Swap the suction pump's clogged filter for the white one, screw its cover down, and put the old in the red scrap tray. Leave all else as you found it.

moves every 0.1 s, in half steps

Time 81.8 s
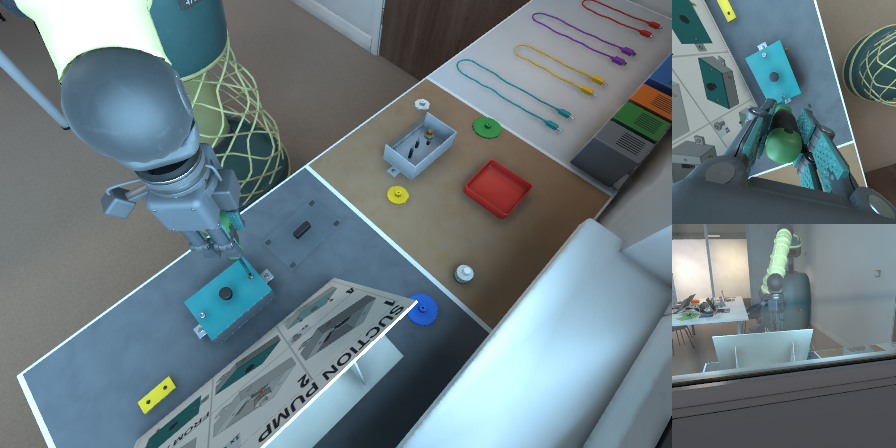C562 R461604299500600500497500600031e425476390

hold
hold
hold
R499504502
R499508502
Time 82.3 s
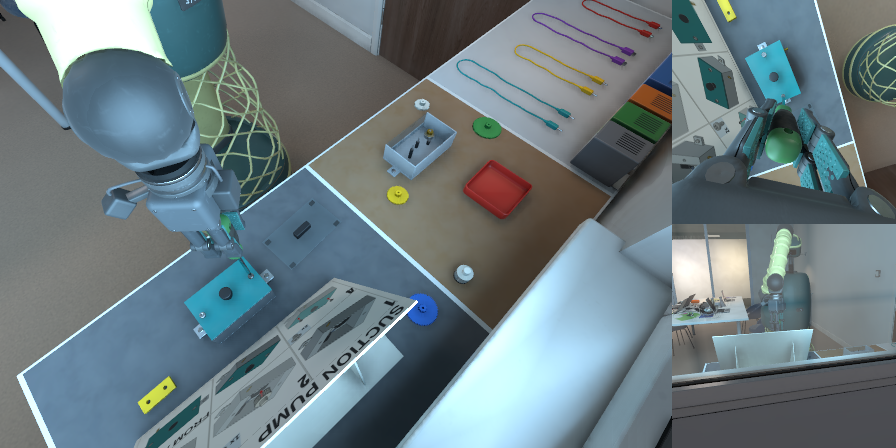C562 R461605299500600500497500600031e425476390

R500512500
R500514500500496500500
R500512500500474500500
R500512500502446501500
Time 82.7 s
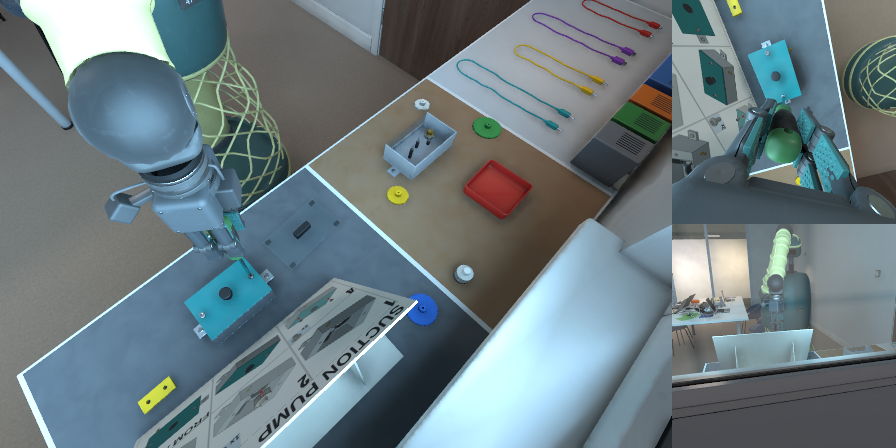C562 R461606299500600499483501599031e424476388

R498512499502418501500
R498512499502398501500
R498512499502390499500e418490430
R501512498502390499500e415496426
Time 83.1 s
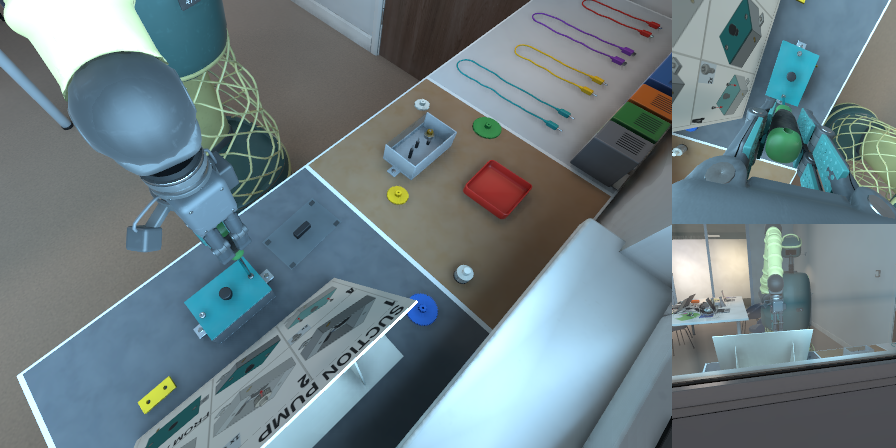C562 R461606299500600499421500561031e411473378

R501510498502390501500e417502428
R500510500502390501500
R500510500501390498500
R500510500501390498500
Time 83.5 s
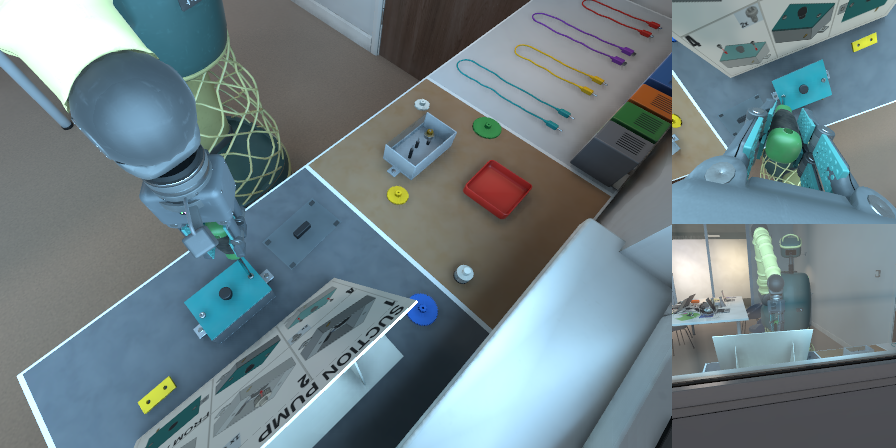C562 R461606299499600499401499483031e394474365

R500510500502390499500
R500510500502390499500e422530425
R500508500502390499500e420536423
R500508500502390499500
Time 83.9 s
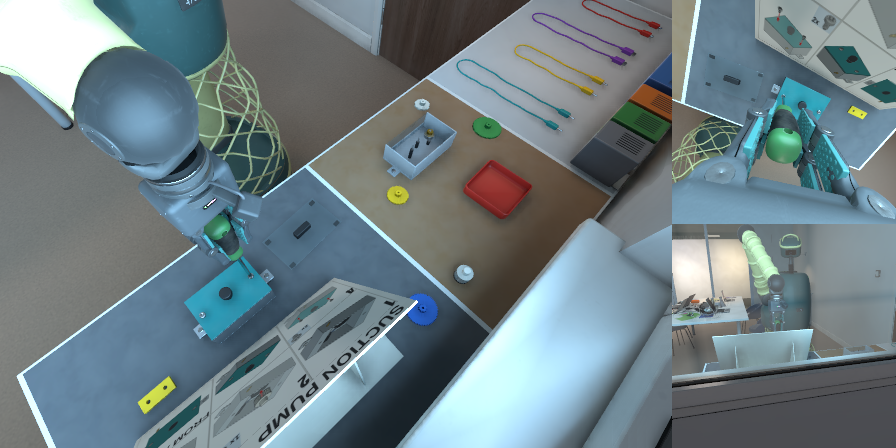C562 R461606299499600499445498416031e379479351

R501508498502390499500
R500508500502390499500
R500508500503390497500e433556431
R500506500502390499500e437560432
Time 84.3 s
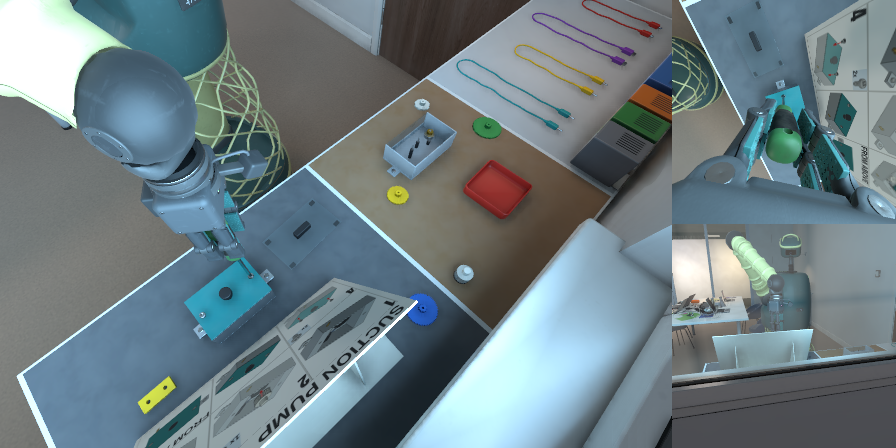C562 R461606299499600499524499403031e366487339

R500506500504390499500
R502506501504390499500
R501506502502390499500
R501506504502390499500e461558455
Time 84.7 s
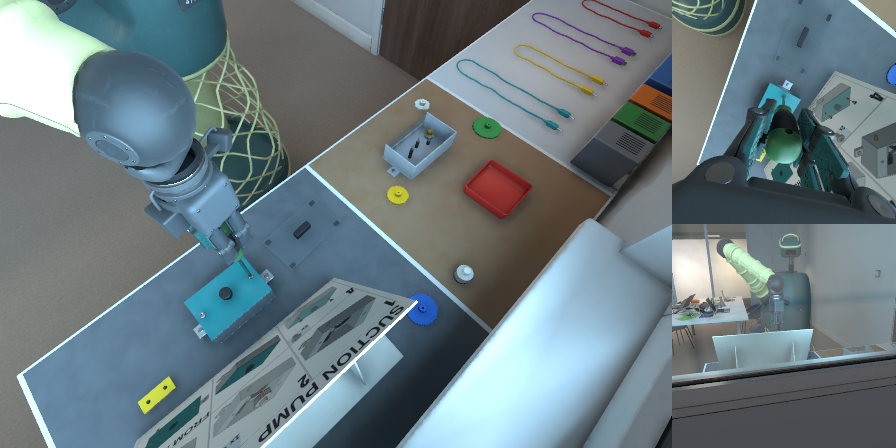C562 R461606299499600499587500451031e357498328

R499506504502390499500
R499506502502396499500
R499506502502436499500
R499506502502476499500
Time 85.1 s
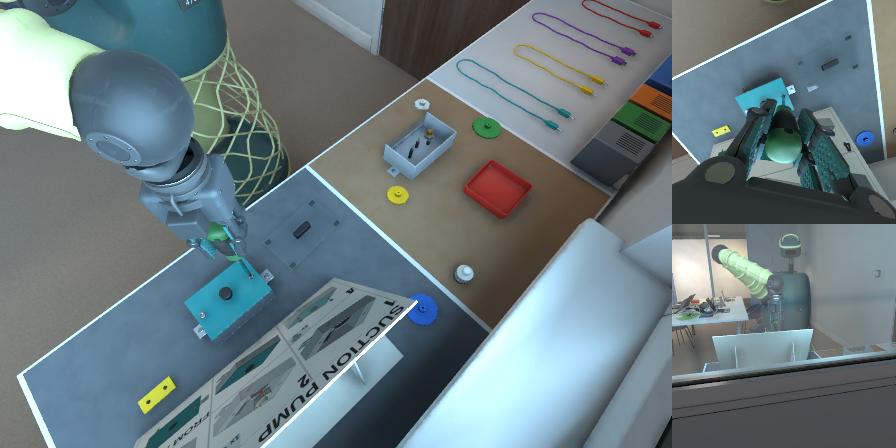C562 R461606299500600500600500508031e351507322

Re494512492
hold
hold
R500498500
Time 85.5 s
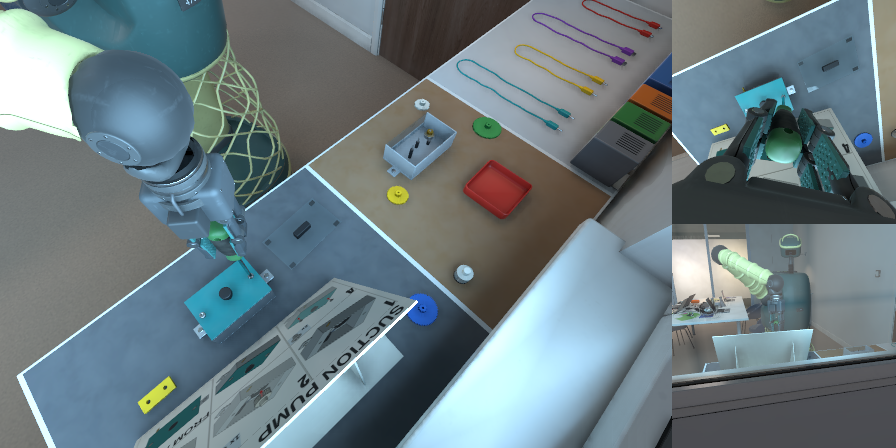C562 R461606299500600500600500509031e351508321

R499492502500504500500
R501488502500526500500
R501486502500552500500
R502490501500578500500e515468521
